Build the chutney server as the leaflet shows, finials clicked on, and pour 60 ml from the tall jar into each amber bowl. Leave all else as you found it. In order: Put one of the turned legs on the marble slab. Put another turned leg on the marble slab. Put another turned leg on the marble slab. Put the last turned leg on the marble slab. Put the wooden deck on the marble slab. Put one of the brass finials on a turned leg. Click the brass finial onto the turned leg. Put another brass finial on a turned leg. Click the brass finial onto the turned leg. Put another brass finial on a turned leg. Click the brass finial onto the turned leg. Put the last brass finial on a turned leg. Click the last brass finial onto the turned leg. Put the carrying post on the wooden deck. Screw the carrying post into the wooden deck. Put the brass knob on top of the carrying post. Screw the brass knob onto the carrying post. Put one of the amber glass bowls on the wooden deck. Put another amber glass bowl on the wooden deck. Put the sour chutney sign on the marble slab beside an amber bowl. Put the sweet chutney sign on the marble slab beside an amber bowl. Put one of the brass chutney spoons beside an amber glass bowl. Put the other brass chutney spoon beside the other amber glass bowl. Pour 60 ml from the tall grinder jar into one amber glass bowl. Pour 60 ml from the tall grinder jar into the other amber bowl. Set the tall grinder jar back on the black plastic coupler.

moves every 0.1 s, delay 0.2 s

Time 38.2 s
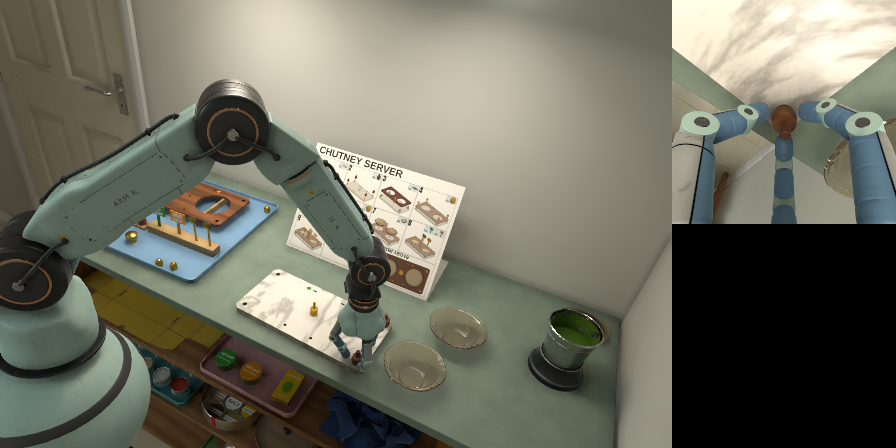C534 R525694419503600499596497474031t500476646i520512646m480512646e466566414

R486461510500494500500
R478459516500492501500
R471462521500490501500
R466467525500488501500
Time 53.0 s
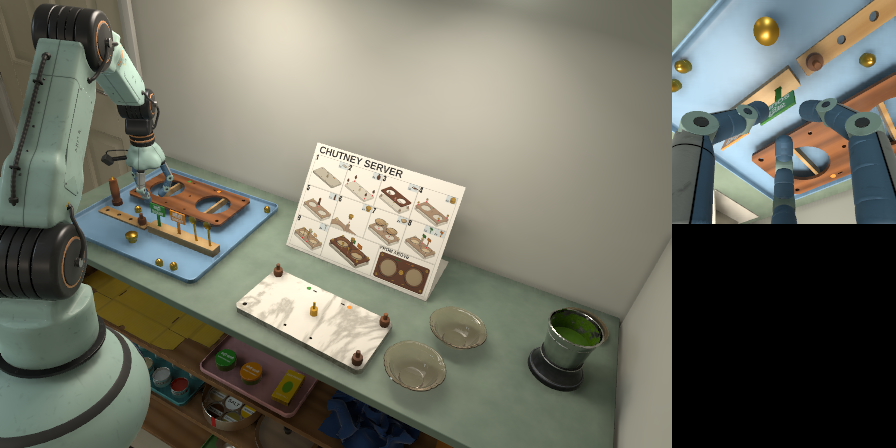C534 R383676532500600500501500600032t500476646i521512647m479512647e390559465

R485527507501496500500
R494518503501498500500
hold
R500502500
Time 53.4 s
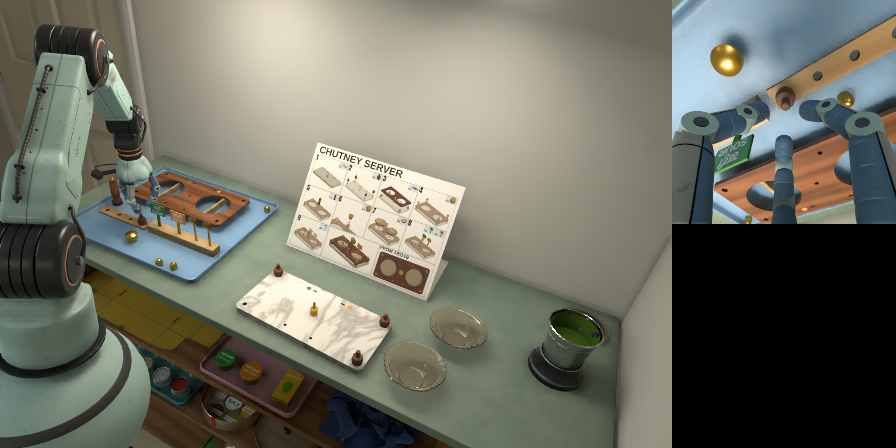C534 R376687536500600500494500600032t500476646i521512647m479512647e385567472

R500500500
hold
R500502500
R500508500
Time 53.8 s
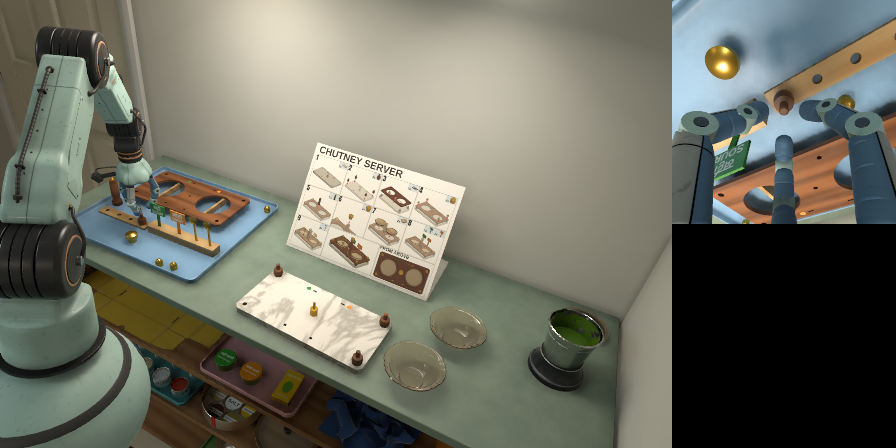C534 R375688536500600501494499600032t500476646i521512647m479512647e385567472

R500514500499500500500
R500517500
R500518500
R500516500
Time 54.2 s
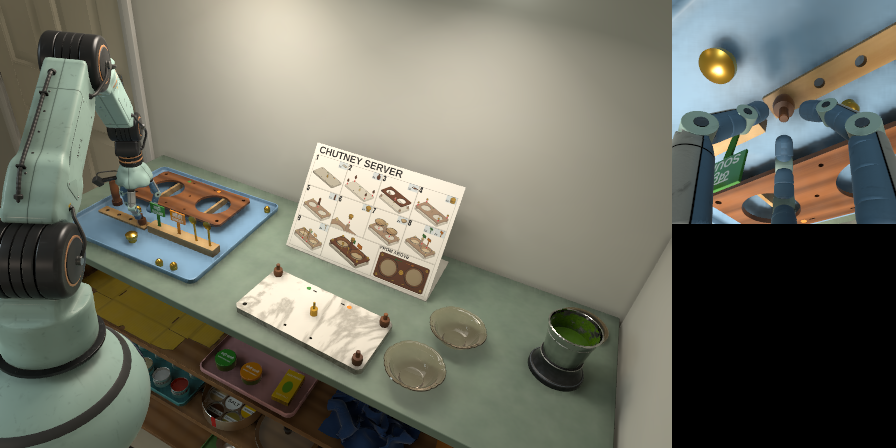C534 R375694536500600500494500600032t500476646i521512647m479512647e385570474

R500512500
hold
R500501500
hold
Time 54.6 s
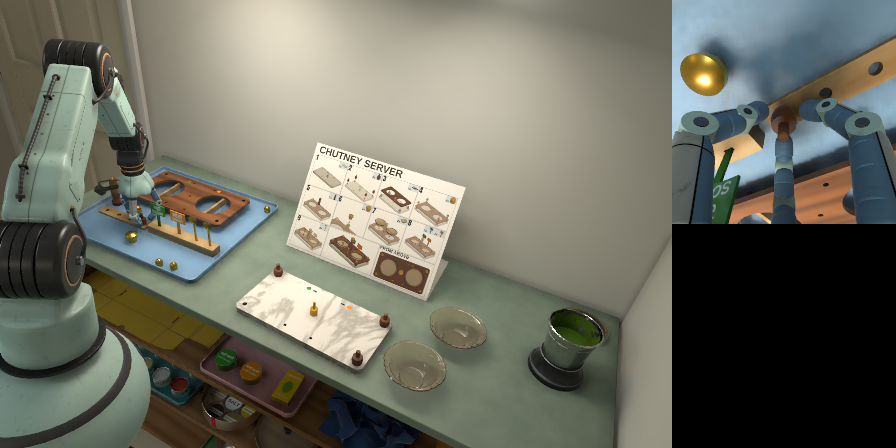C534 R375698536500600500494500600032t500476646i521512647m479512647e385574476

hold
Rt500504500i495497500m504497500
hold
Rt500504500i495497500m504497500
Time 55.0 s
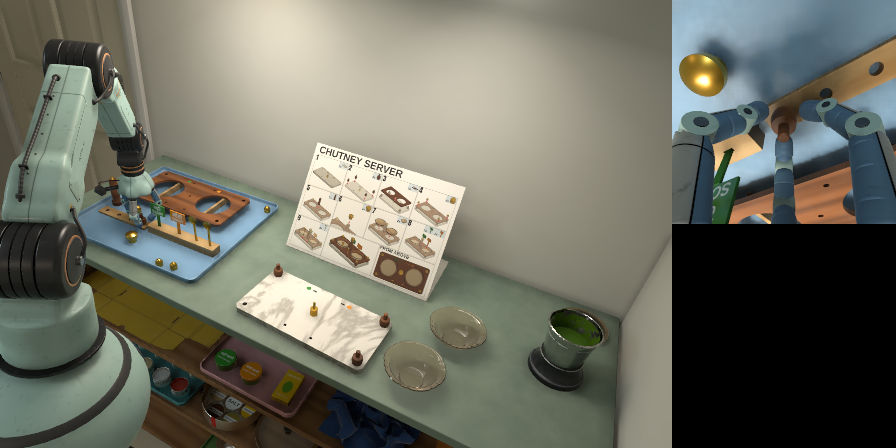C534 R375698536500600500494500600029t500478646i520511647m480511647e385574476

Rt500504501i495497500m505498500
Rt500504500i495497500m505498500
Rt500502500i499499499m502499500
Rt500505497i492496495m507496496
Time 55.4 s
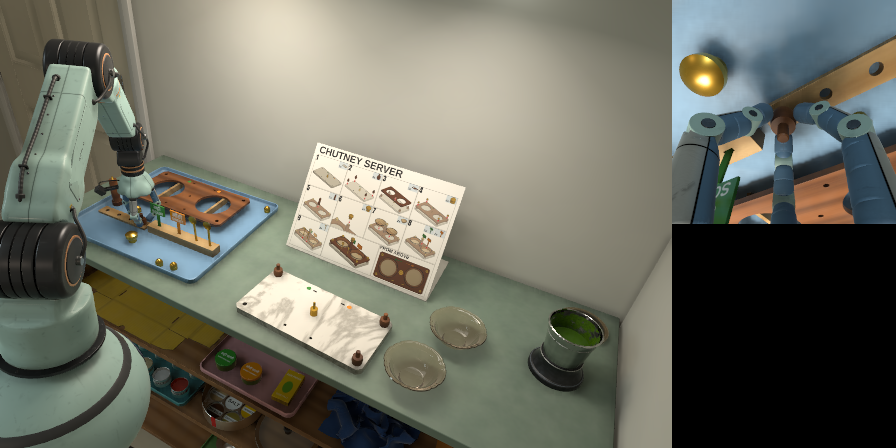C534 R375698536500600500494500600021t500481647i516509648m484509647e385573476

Rt500510495i485492491m514492492
Rt500515492i480489488m519489488
hold
R500498500
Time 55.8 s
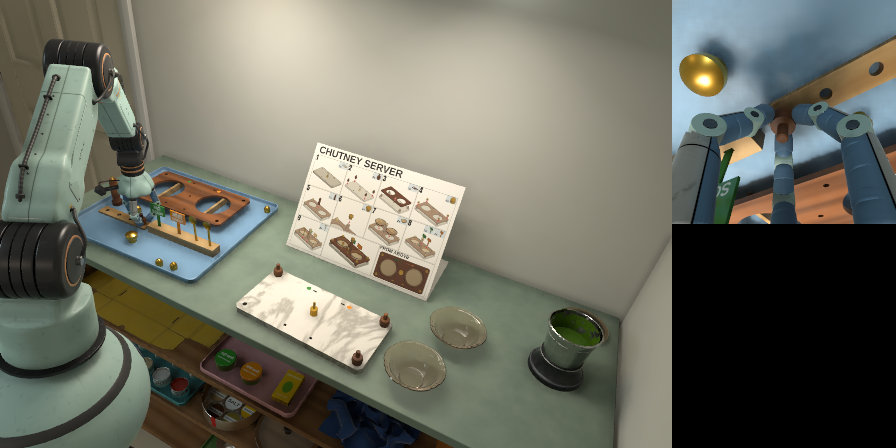C534 R375698536500600500494500600018t500482646i515508646m485508646e385574476

R500491500
R501482500
R502473499500502500500
R504465496500504500500
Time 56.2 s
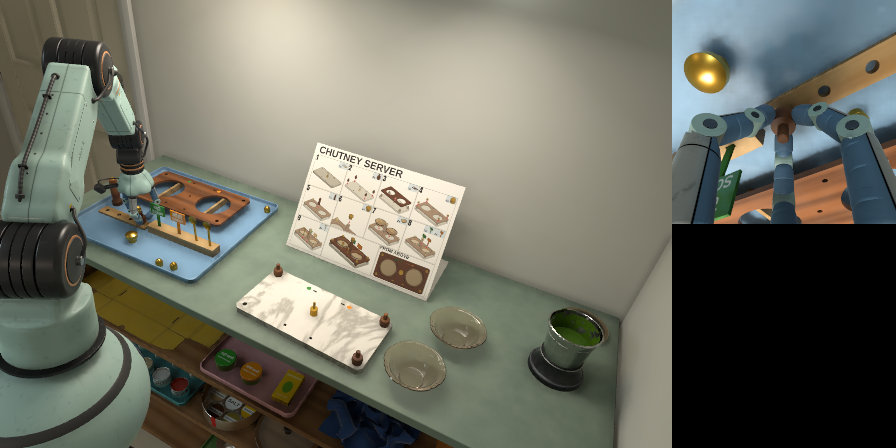C534 R376694536500600500494500600018t500483646i514508646m485508646e385571474

R508456493500506500500
R514452489500509500500
R520455483499511500500
R525460478499511500500
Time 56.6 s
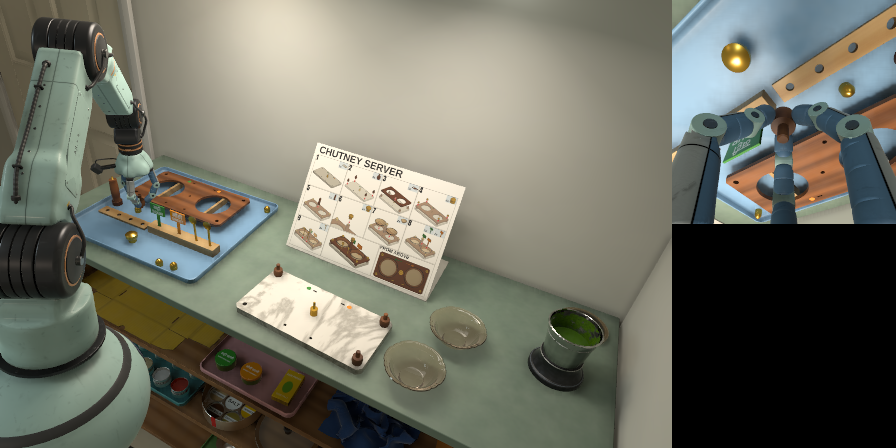C534 R380674532500600500505500600018t500483646i514508646m485508646e388559466

R529467474500511500500
R534473471500511500500
R537479468499512500500
R538485467499512500500
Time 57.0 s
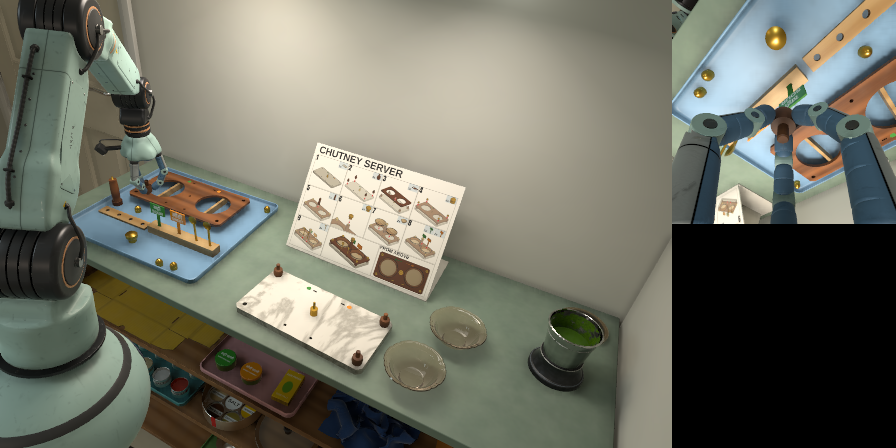C534 R393660520499600501522499598018t500483646i514508646m485508646e394546452

R539490467499511499500
R541494465499511499500
R540498466499511500500
R540502466499512500500
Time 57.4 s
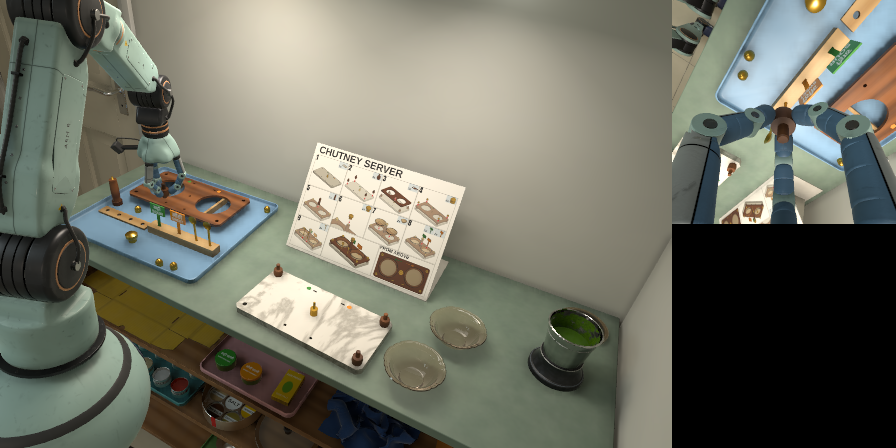C534 R408656507500600501537500593018t500483646i514508646m485508646e400539439

R540505466499512499500
R540508465499511499500
R540511466500511499500
R540514466500511500500
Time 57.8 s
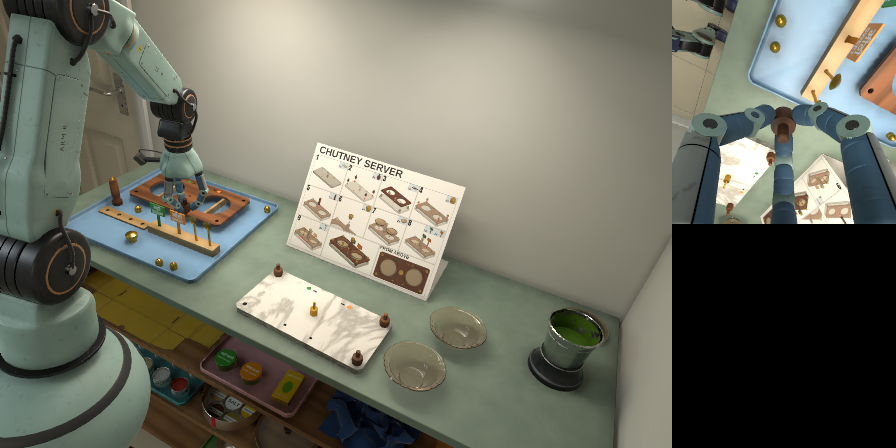C534 R425658491499600500552500585018t500483646i514508646m485508646e405536431

R538516467500511500500
R537518468499511499500
R536521469499512499500
R535525470499512499500i482489489
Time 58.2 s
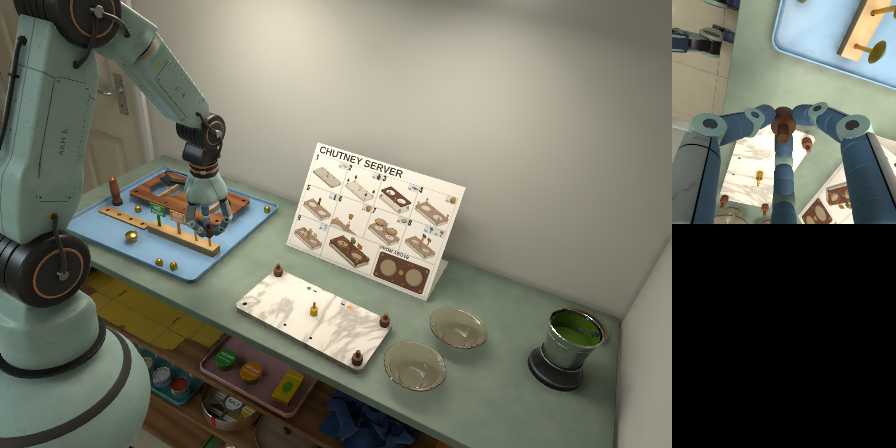C534 R443666474499600500567500574018t500483646i514508646m485508646e412536429

R534530471500511499500
R531533474500510499500
R525536479499508499500
R517534485499506499500
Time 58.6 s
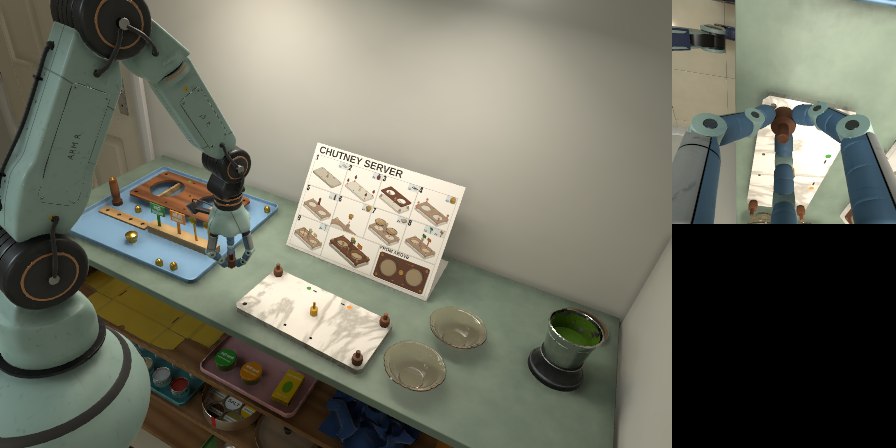C534 R455677463499600501578500563018t500483646i514508646m485508646e423540432

R509528492500504499500
R504518496
R501508499
R500502500500500500500
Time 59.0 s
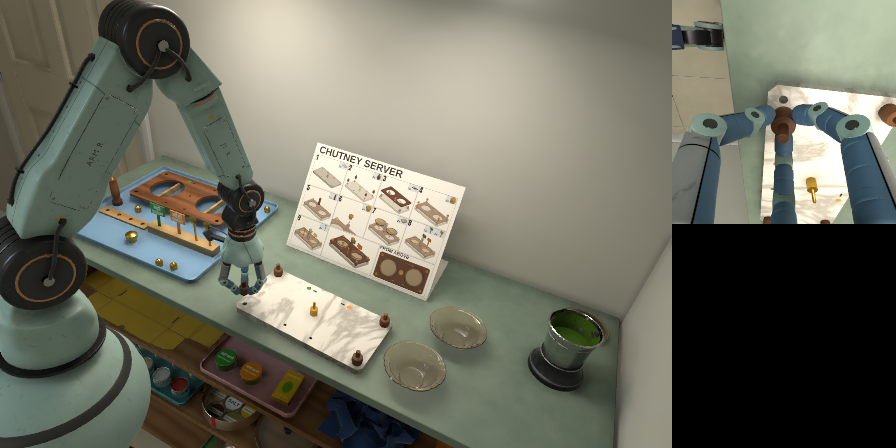C534 R460689459500600500581500558018t500483646i514508646m485508646e432547437

hold
hold
R500501500
R500503501
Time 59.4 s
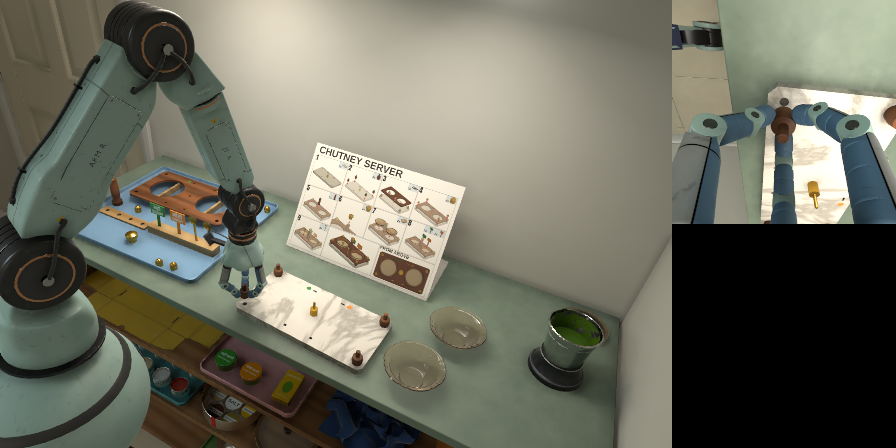C534 R460690459500600500581500558018t500483646i514508646m485508646e433548437

R500505501
R499506501499500500500
R499506500
R500505500
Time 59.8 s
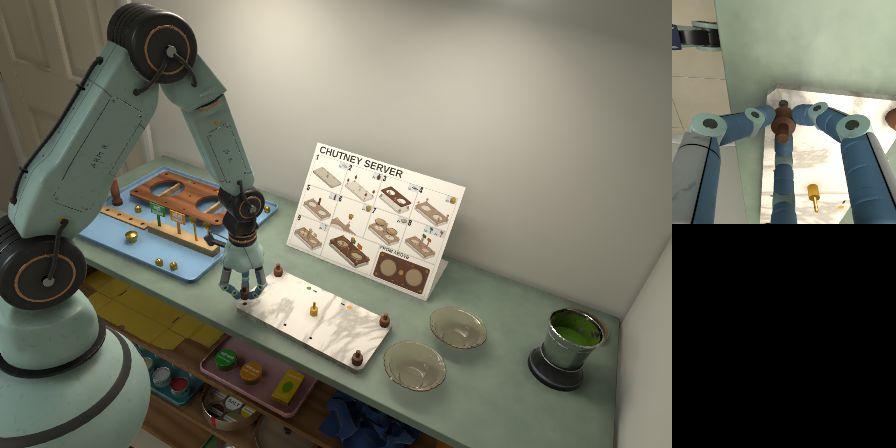C534 R460692459500600499581501558018t500483646i514508646m485508646e434549438

R501505500
R500506501499500500500
R500506501
R500505500
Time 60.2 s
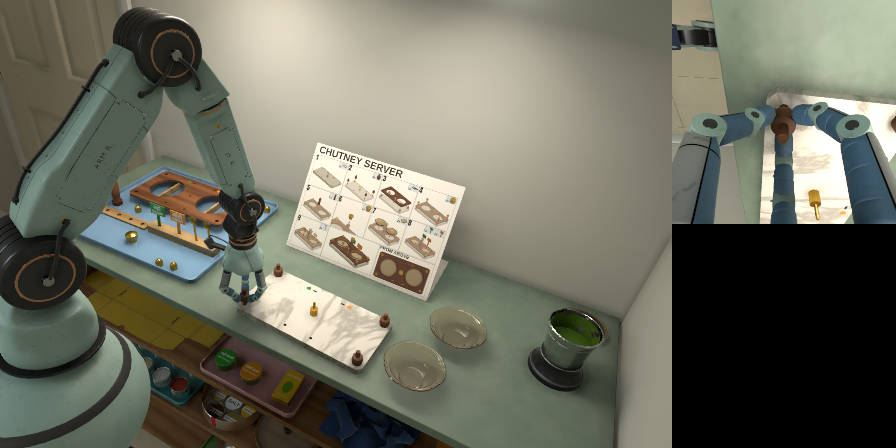C534 R460694459500600498581501558018t500483646i514508646m485508646e435551440

R500505499
R500506500
R500506500
hold
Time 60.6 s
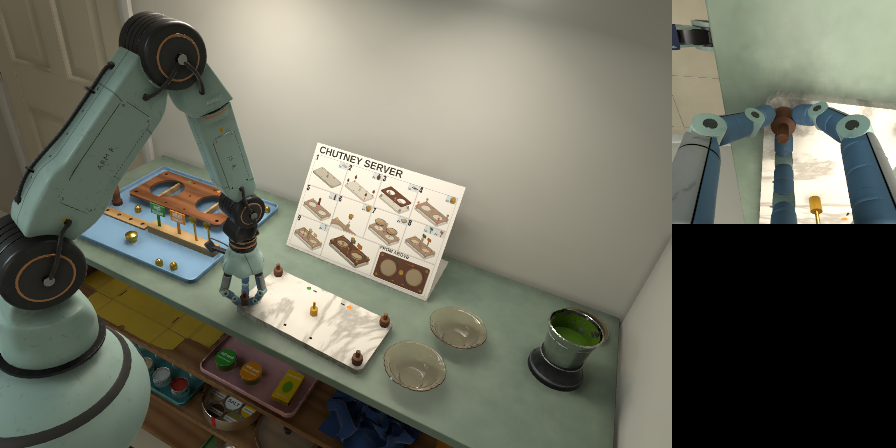C534 R460696459500600498581501558018t500483646i514508646m485508646e436553441

R500500500
hold
Ri483489490
hold
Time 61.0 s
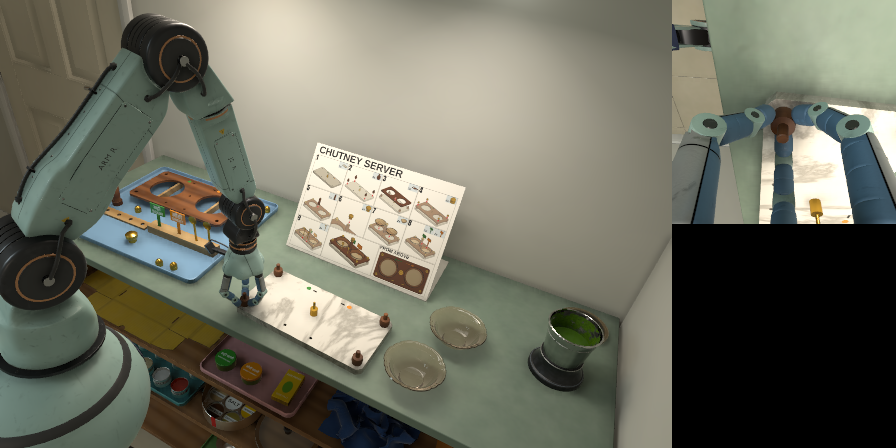C534 R460697459500600498581501558018t500482646i514508646m485508646e436553441

hold
hold
Rt500511495i486491493m515492492
Rt500504498i494496497m506497497
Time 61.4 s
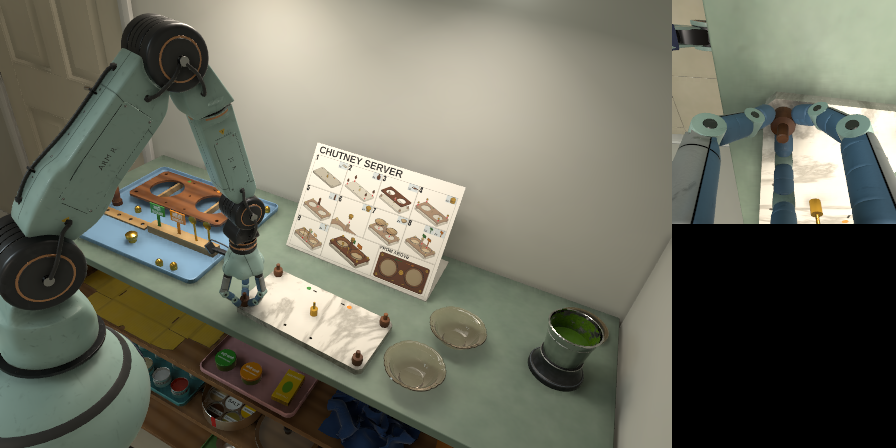C534 R460697459500600498581501558018t500482646i515508646m485508646e436553441

Rt500499500i501500500m499500500
Rt500497500i502501500m497501500
Rt500495500i504502500m496502500
Rt500484500i515509500m486509500
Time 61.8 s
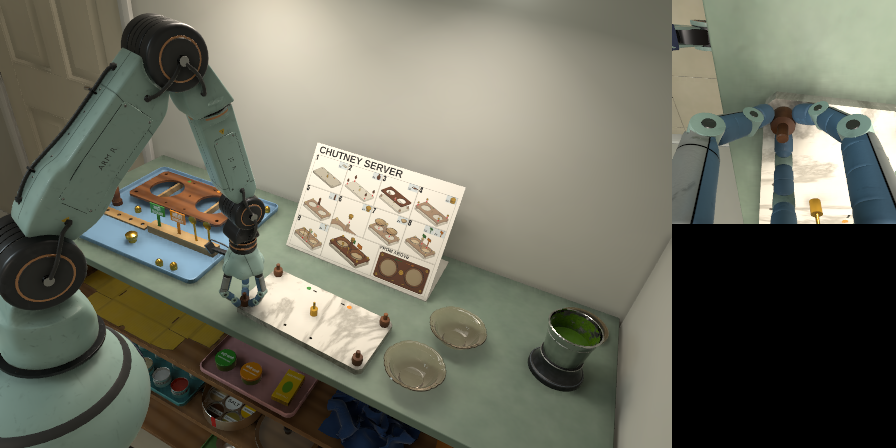C534 R460697459500600498581501558023t500480646i516509646m483509646e436553441

Rt500473500i525515499m476514500
Rt500465500i531519500m469518500
Rt500475500i524514500m476514500
hold
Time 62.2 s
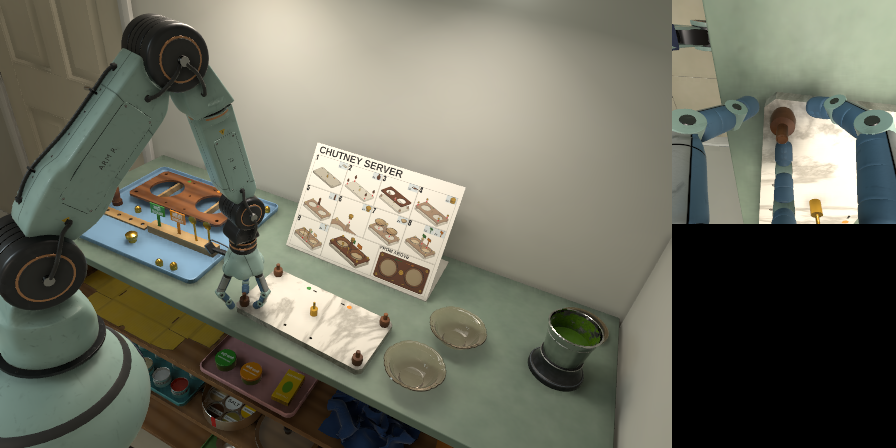C534 R460697459500600498581501558070t500455647i537521647m463521647e437553441

hold
hold
hold
hold
